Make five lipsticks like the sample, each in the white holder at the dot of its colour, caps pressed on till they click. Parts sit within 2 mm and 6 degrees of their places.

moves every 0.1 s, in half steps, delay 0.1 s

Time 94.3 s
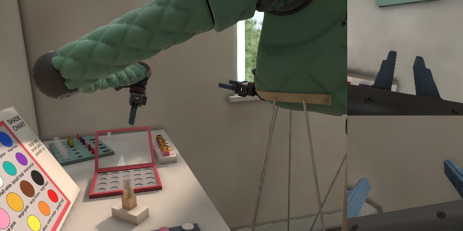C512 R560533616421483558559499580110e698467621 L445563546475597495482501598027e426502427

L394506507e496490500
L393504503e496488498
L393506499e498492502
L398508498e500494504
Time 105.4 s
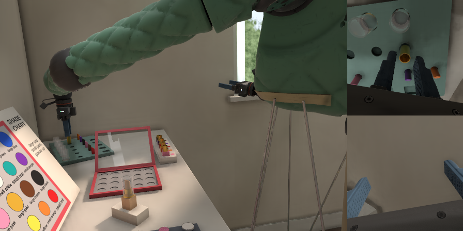C512 R560533617421483558560499580110e697466621 L375577559500600499482501598027e429500446

L502510496
hold
L500496498500500500483
hold
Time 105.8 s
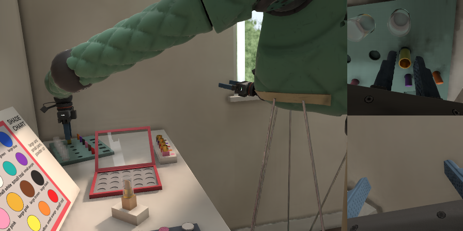C512 R560533617421483558560499580110e697466621 L375580559500600499482501598027e430501446

hold
hold
L502494496
L502484496502500500494
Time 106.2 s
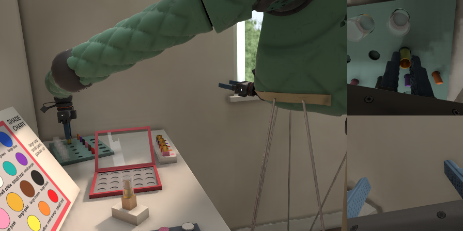C512 R560533617421483558559499580110e697466621 L375579559500600499482501598016e430501447

L500470498
L500452498500500500500
L502440496
L500444496
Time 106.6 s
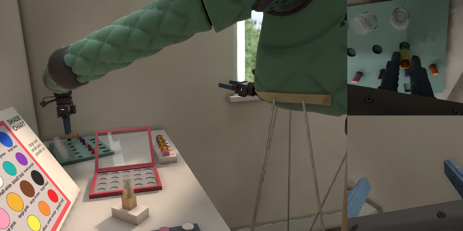C512 R560533617421483558559499580110e697466621 L375572559500600500482500598016e428499445

L500456496
L500476498
L500490498
hold
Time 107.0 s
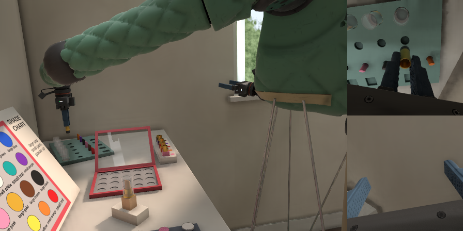C512 R560533616421483558559499580110e697466621 L375565559500600500482500598016e427495444

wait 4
L500496496
hold
hold
hold
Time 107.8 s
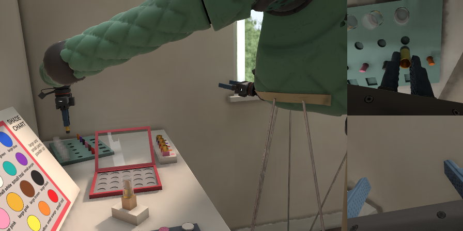C512 R560533617421483558559499580110e697466621 L375565559500600500482500598016e427495443

L525494493e502502502
L552494490e497504488
L576494485e497510475
L597494483e500516470
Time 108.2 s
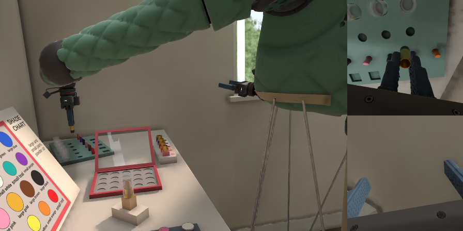C512 R560533617421483558559499580110e697466621 L382564558500600500482500598016e426495440

L607492483e501520472
L607492483e503520478
L607494483e502516482
L605494484e504514486
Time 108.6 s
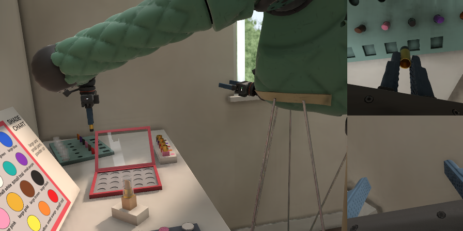C512 R560533616421483558559499580110e697466621 L405563554499600500482500598016e425498430

L605492482e505518493
L605492482e505516495
L607492483e506518501
L607492483e508520503
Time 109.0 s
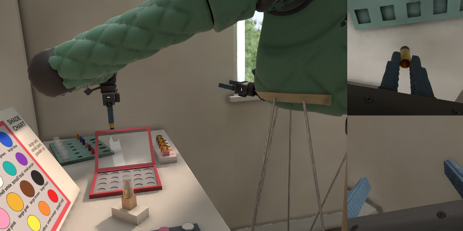C512 R560533617421483558559499580110e697467621 L428562551500600500482500598016e425501425

L609494483e507518507
L607494483e507514511
L609494483
L605494484
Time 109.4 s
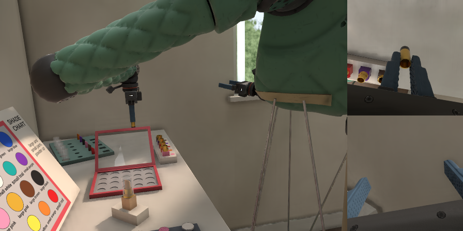C512 R560533617421483558559499580110e697467621 L452561548500600500482500598016e426504424

L605500484
L595506483
L566516486
L537522492e508514513
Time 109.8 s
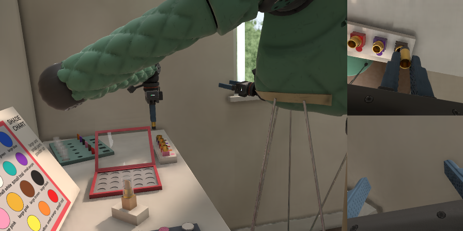C512 R560533617421483558559499580110e698467621 L474562545500600500482500598016e429510426

L514512498
hold
L500498496
hold
L500498498
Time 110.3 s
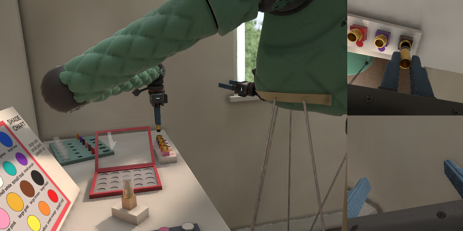C512 R560533617421483558559499580110e698467621 L477565545500600500482500598016e430511427

L500508498
L500518498
L500518498
L500514498
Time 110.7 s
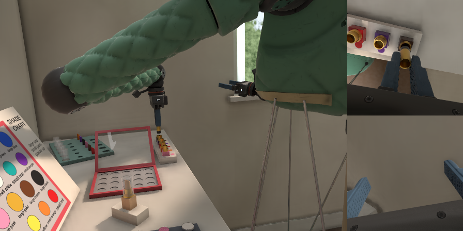C512 R560533617421483558559499580110e698467621 L477567545500600500482501598016e430513427

L500516498
L500520498
L500524496
L500524496
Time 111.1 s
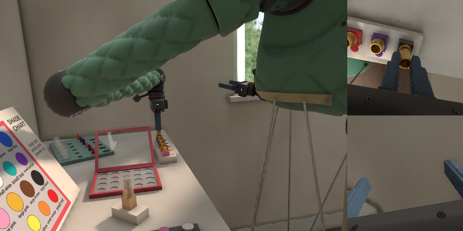C512 R560533617421483558560499580110e698467621 L476572545500600499482501598016e431515427

L500520498
L500516498
L500508498
hold
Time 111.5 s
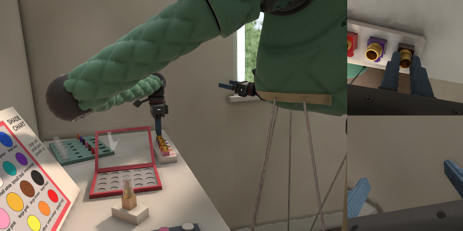C512 R560533617421483558559499580110e698467621 L476577545500600499482501598016e433517426

hold
L500498498500500500515
L500498498500500500511
hold
hold
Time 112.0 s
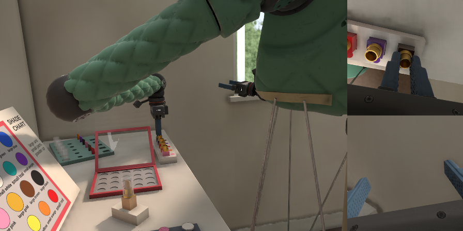C512 R560533617421483558559499580110e698467621 L476577545500600499482501598016e433517427

L500494496
L500478496
L496462498500500500496e491482509
L468454498500494500500e486474500
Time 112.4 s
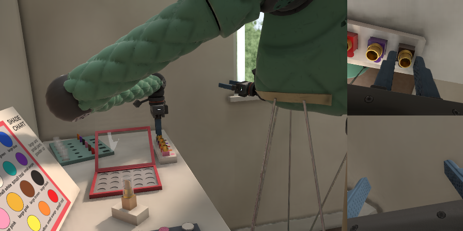C512 R560533617421483558560499580110e698467621 L476575545500600499482501598027e432517426

L438456497500488500500e485472488
L418472496500488500500e488476482
L404488494500488500500e490482481
L400498494500488500500e492486483
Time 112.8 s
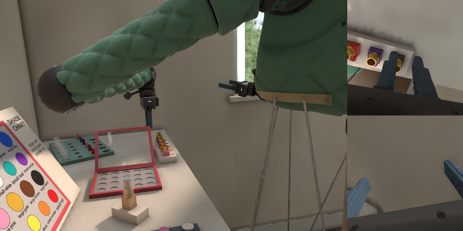C512 R560533617421483558559499580110e698467621 L464567544500600499476501597023e429510423

L400500496502486500500e493488487
L398500496502486500500e493488491
L400500496500488500500
L400500496500488502500
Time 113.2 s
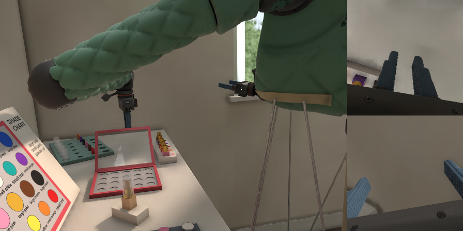C512 R560533617421483558560499580110e698467621 L442568544501600500466500594023e427507418

L402502494500486502500
L400502494500486500500
L402502494502488500500e497488512
L404506494502488502500
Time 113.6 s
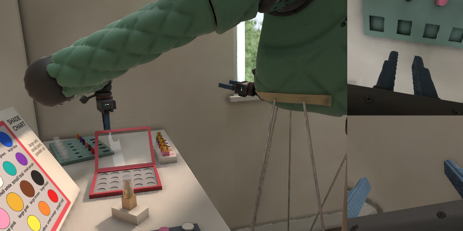C512 R560533617421483558560499580110e697467621 L420569543501600499457501590023e426505417

L412510495500488502500
L440516497500492502500
L464516498
L486508498
